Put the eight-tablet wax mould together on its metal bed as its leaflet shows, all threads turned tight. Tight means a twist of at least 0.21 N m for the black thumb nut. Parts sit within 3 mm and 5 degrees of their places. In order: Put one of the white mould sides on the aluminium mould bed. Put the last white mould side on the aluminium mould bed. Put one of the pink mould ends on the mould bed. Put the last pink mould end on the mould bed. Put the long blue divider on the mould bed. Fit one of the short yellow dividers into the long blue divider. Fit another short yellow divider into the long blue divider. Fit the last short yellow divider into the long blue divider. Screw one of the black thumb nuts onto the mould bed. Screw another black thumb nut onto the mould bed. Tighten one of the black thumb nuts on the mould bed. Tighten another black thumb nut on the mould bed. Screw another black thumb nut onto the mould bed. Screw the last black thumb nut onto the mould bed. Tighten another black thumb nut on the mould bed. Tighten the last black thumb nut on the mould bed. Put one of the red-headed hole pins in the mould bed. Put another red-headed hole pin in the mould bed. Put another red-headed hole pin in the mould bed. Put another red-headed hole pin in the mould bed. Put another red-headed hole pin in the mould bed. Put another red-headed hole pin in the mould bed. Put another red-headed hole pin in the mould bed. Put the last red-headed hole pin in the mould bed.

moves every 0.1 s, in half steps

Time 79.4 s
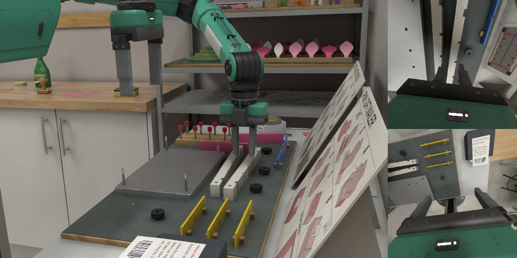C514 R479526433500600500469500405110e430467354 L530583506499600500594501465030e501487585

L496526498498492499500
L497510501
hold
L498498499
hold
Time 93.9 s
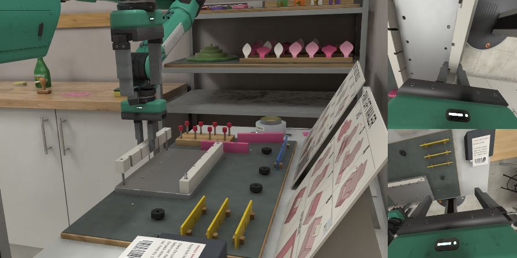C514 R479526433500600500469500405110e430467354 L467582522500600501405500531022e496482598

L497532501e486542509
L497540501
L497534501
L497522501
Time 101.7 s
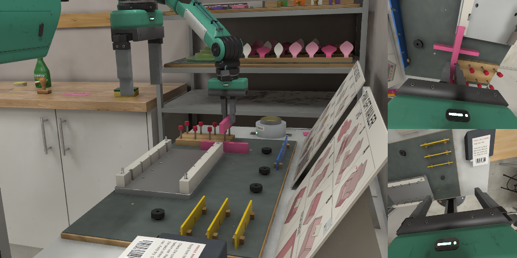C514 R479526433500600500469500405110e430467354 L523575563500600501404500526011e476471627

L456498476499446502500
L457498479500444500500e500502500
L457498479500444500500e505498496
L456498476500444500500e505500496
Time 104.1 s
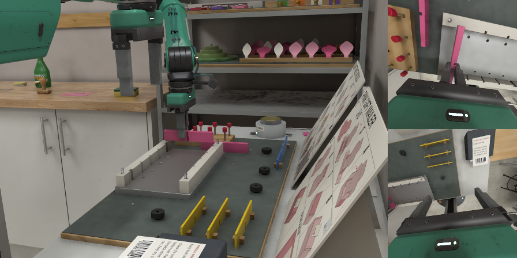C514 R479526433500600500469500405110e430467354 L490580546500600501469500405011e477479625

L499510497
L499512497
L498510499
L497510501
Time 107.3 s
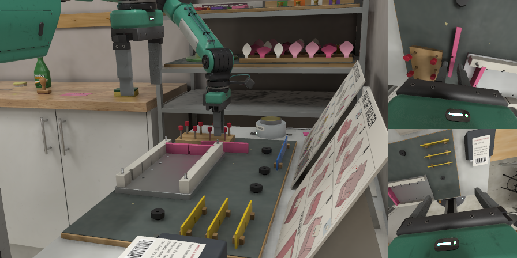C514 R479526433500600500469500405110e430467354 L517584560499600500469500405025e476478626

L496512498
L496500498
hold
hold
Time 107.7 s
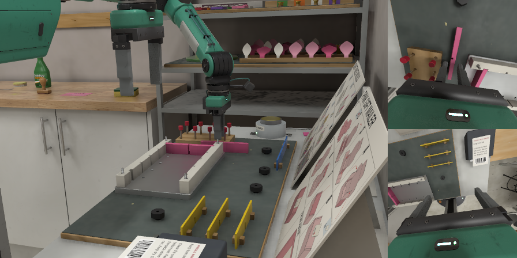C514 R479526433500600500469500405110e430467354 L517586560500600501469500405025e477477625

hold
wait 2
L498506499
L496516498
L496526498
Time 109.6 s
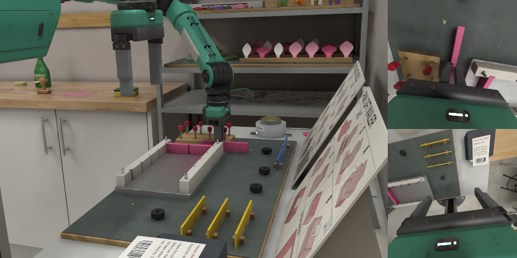C514 R479526433500600500469500405110e430467354 L517593560499600501469500405011e479481623

L496438495
L490418485e489466517
L473428458
L454450430
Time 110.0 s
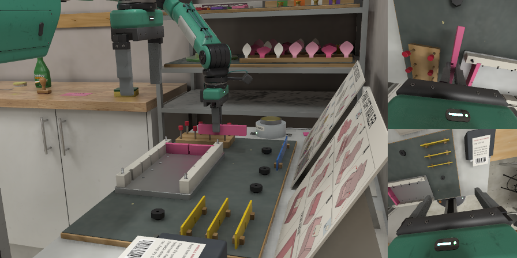C514 R479526433500600500469500405110e430467354 L514578556500600500469500405011e477475626

L444476410
L440492404e546514448
L436498404e551514439
L436498404e551520432
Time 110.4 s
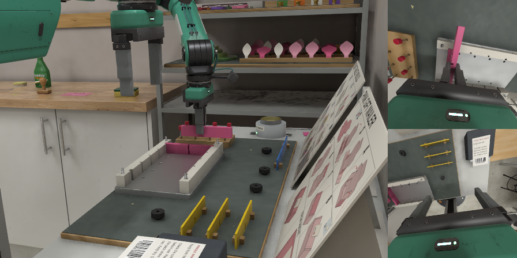C514 R479526433500600500469500405110e430467354 L502576536500600501469501405011e485477616

L436498404e550524425
L436498404e549524417
L438498405e545528413
L438498405e541530408
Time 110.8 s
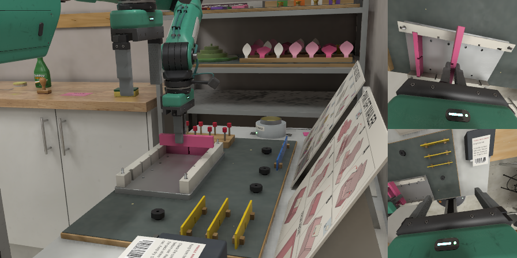C514 R479526433500600500469500405110e430467354 L488576515500600501469501405011e496483599

L438500405e537530402
L440500409e531530401
L448506420e521532411
L459514437e512530427
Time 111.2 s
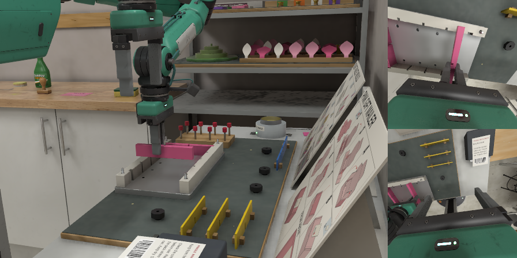C514 R479526433500600500469500405110e430467354 L476576495500600501469501405011e502490577

L474520463e504524454
L487520486e500516479
L494512499
hold
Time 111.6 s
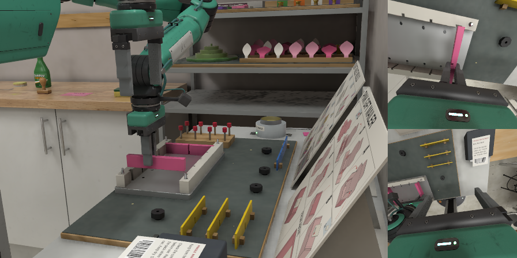C514 R479526433500600501469500405110e430467354 L473580490500600501469501405011e503493571

hold
hold
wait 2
L501500503
hold
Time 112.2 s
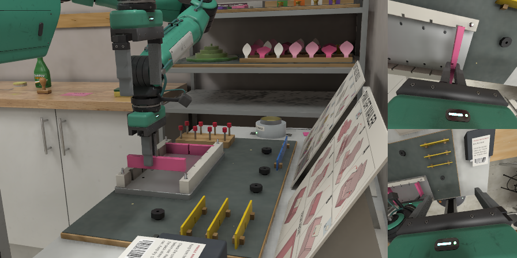C514 R479526433500600501469500405110e430467354 L473581490500600501469501405011e503493571

hold
hold
L499498502
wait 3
L499506502
L502512501
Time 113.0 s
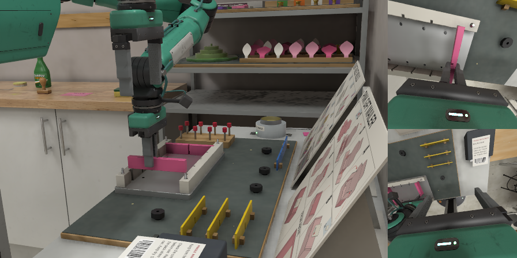C514 R479526433500600501469500405110e430467354 L473582490500600501469501405011e503494571

L500514500
L497514501
L497522501
L499528502
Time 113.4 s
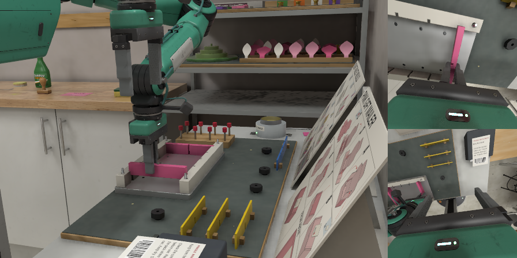C514 R479526433500600501469500405110e430467354 L473586490500600501469501405011e502496571

L499528502
L497522501
L497512501
hold
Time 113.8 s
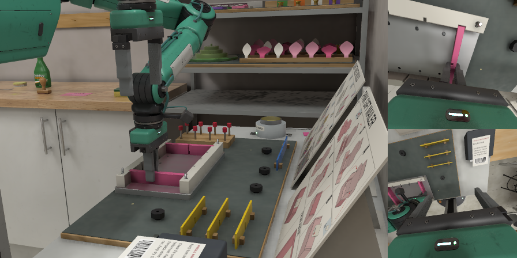C514 R479526433500600501469500405110e430467354 L473590490500600501469501405011e501499571

hold
L499500502498500499514
hold
L497500501500500500500
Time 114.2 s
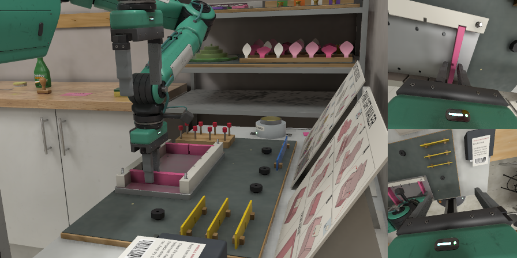C514 R479526433500600501469500405110e430467354 L473591490500600500469500405025e501499571

hold
L498492499
L500478500
L503458504500502500500e509470505
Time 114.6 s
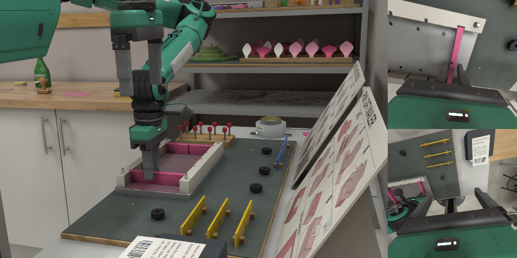C514 R479526433500600501469500405110e430467354 L473588490500600500469500405025e501498571

L509436509500506500500e511454513
L532436520500518500500e508448532
L565460540500534500500e502444551
L585484553500544500492e496448557
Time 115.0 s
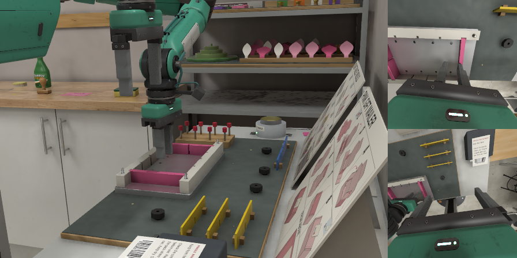C514 R479526433500600501469500405110e430467354 L484577496500600500452500412025e503487578

L592496557500548500500
L593500555500548500500
L591498554500548500500
L591498554501548498500
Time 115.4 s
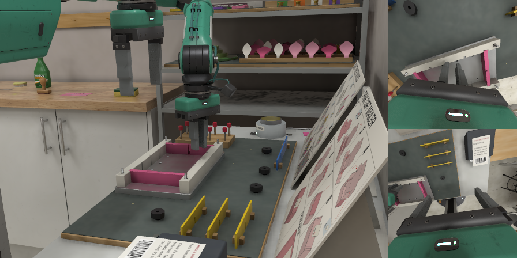C514 R479526433500600501469500405110e430467354 L504577508499600500424499435017e500480589

L591498554501548498500e491478529
L591498554500550500500e493480521
L591498554500550500500e493488517
L593498555501548498500e493490517
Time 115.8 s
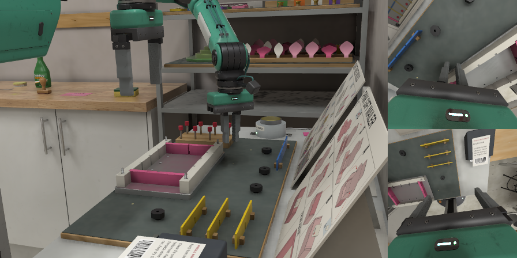C514 R479526433500600500469500405110e430467354 L525577520499600500406499467017e498476596

L590500556499548497500e494498511
L591498554501550498500e498502504
L591498554501550498500e503504495
L590498553501550498500e506510489
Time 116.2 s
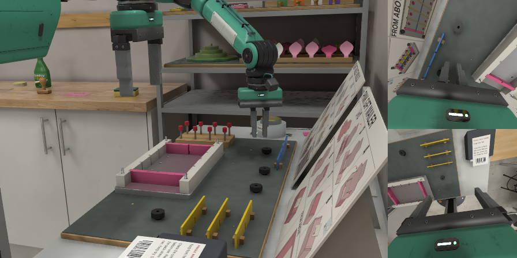C514 R479526433500600500469500405110e430467354 L545577532499600500400499503017e498475597

L590498553501548498500e506512485
L575512545500540500500e508522477
L551534532500528500500e509532471
L528540515501516498500
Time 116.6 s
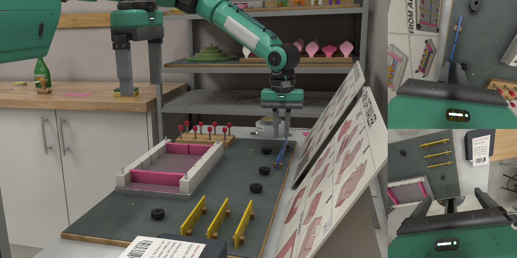C514 R479526433500600500469500405110e430467354 L560582541499600500404499529017e499479594

L509532505501508498500
L498518499
hold
hold
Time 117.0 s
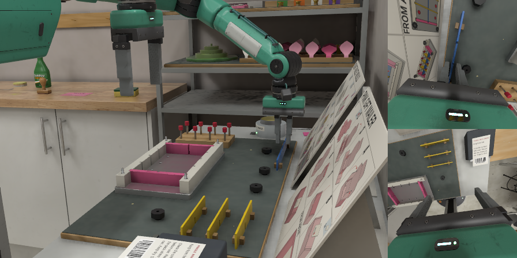C514 R479526433500600500469500405110e430467354 L561586541499600500405499531017e499483592

L497498501
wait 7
L496496498
hold
hold
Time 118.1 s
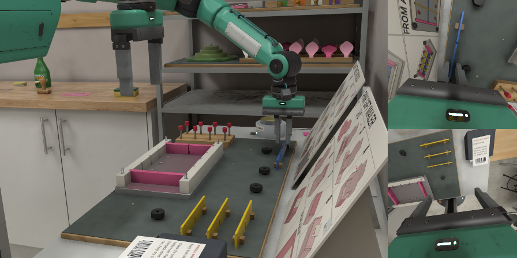C514 R479526433500600500469500405110e430467354 L561586541499600500405499531017e499483592

hold
L496506500
L496516500
L496528500
L498532499
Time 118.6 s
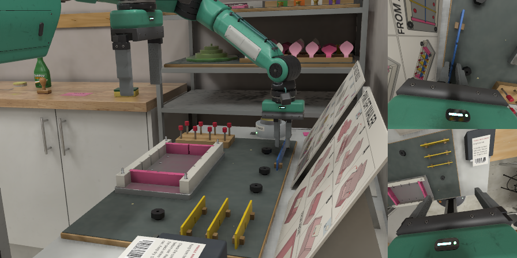C514 R479526433500600500469500405110e430467354 L560589541499600500405499531017e499485591

L498524499
L496514498
L496504498499500497500
hold
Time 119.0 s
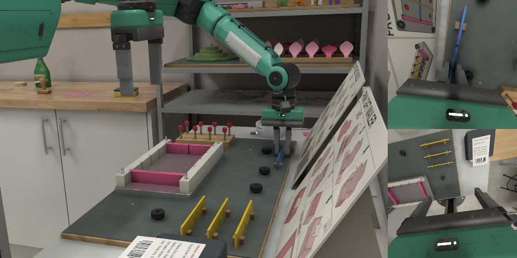C514 R479526433500600500469500405110e430467354 L560594541500600500405500531017e499488590

hold
L497498501500500500483
hold
hold
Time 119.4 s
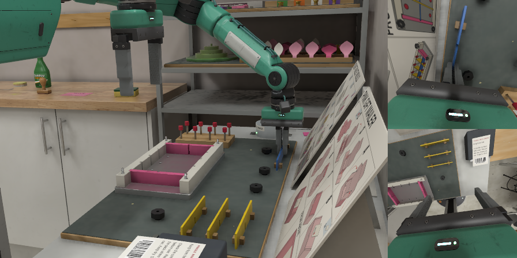C514 R479526433500600500469500405110e430467354 L560594541500600500405500531003e499488590

L498496499
L498494499
L498484499
L497468501e504482502
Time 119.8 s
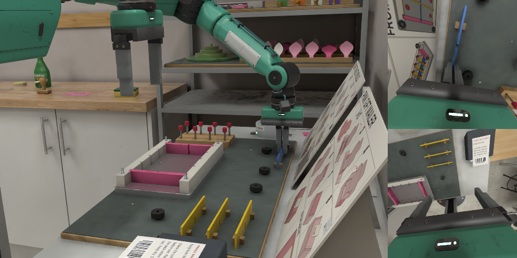C514 R479526433500600500469500405110e430467354 L560593541500600500405500531003e499487590

L494442499e503466511
L485422494e497456523
L455426487e492458532
L424446477e490462531
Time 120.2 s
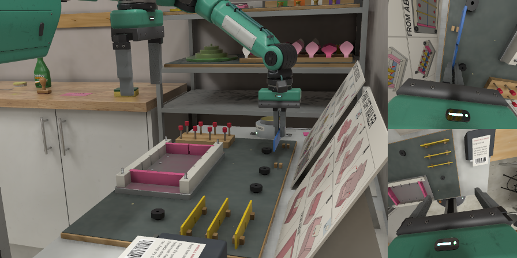C514 R479526433500600500469500405110e430467354 L556579539501600500405500531003e498477597

L404472471e487478529
L397490467e490490522
L394500465e492498514
L394500465e494498511
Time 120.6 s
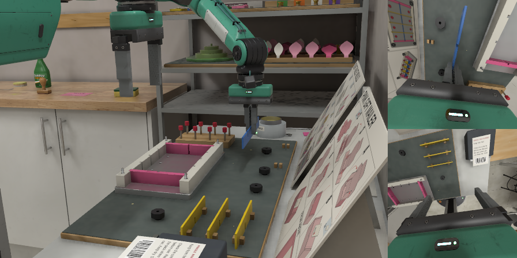C514 R479527433499600500469500405110e430467354 L535576533501600500405500531003e495474603

L396496466
L391502466
L394498465
L394500465
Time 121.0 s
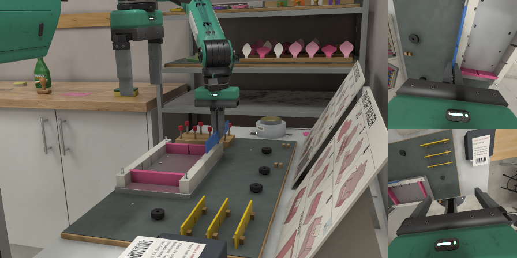C514 R479526433500600500469500405110e430467354 L512575525501600500405500531003e494474604

L396498466e510508482
L397500467e513510475
L411508472e513518471
L430518478
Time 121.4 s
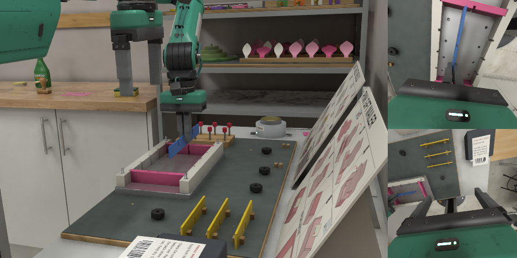C514 R479526433500600500469500405110e430467354 L491576518501600500405500531003e496477600

L459520487
L482520495
L494512499
hold
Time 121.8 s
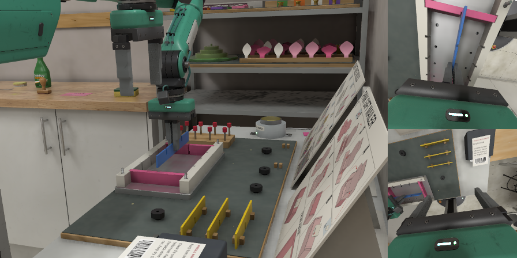C514 R479526433500600500469500405110e430467354 L485580516500600500405500531003e497481597

hold
hold
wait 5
L499498502
hold
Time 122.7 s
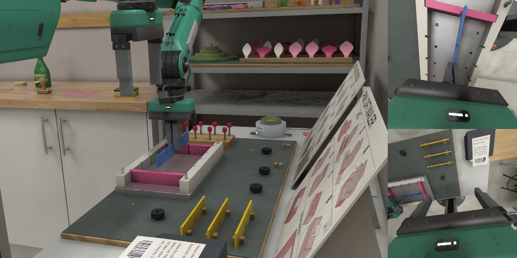C514 R479526433500600500469500405110e430467354 L485580517500600500405500531003e497481597

hold
hold
L500504500
L500510500
L498514499
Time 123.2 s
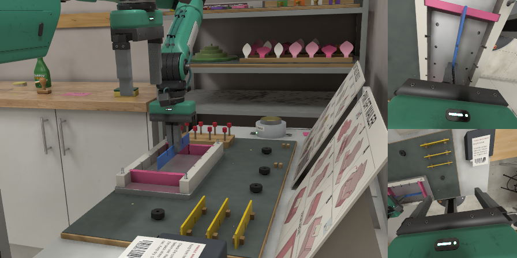C514 R479526433500600500469500405110e430467354 L486582517500600500405500531003e497481597

L498512499
L500512500
L500514500
L497522501
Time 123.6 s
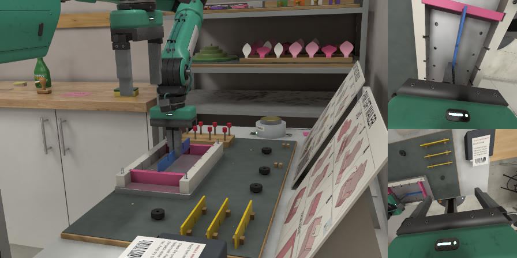C514 R479526433500600500469500405110e430467354 L486586516500600500405500531003e497483596

L497528501
L498526499
L498518499
hold
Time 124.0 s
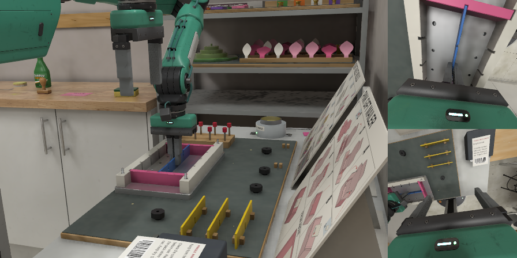C514 R479526433500600500469500405110e430467354 L486590516500600500405500531003e497487595

hold
hold
hold
L497502501500500500514
hold
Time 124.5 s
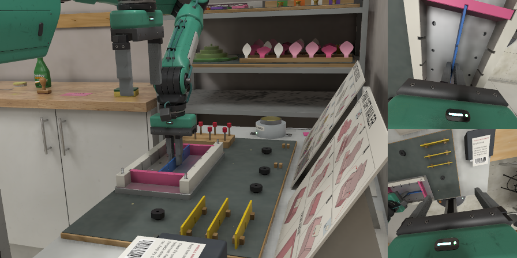C514 R479526433500600500469500405110e430467354 L486591516500600500405500531017e497487595

hold
hold
R502502501500504500460 L498492499
R508512502500512500460 L498480499
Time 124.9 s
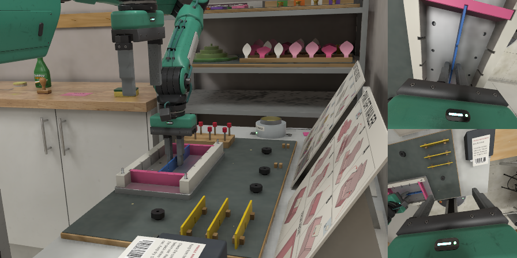C514 R480527433500600500467500406087e430467354 L486590516500600500405500531017e497487595

R523528503500526500460 L498460508500496500500e500472513
R539546508500540500460 L500436521500486500500
R552558510500552500460 L503430540500470500500
R558568511500560500500 L505442566500452500500
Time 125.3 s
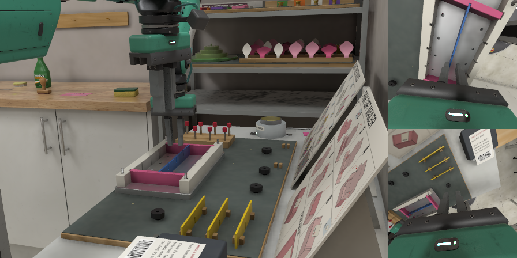C514 R490538434499600501438500422018e435472358 L487577523500600500401500515017e494480602

R561570510499564497500 L506456585500440500500
R561570510499566497500 L508464591500436500500
R562570511501564498500 L507468588500434500500e432474584
R563572509501564498500 L507470588500434500500
